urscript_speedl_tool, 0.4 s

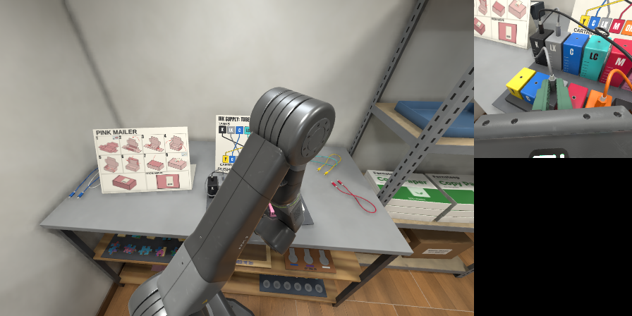R 3 604 451, -52 38 77, 83 0 56, 11. Base. Head -38 39. Camera 680, 0 62 78, 100 0 0

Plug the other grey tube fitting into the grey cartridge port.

speedl(in_tool([0.016, 0.001, -0.007, 0.00, 0.07, 0.01]), a=5)
rq_move(195)
set_base([0.000, 0.000, 0.000])
set_head([0.00, 0.00])
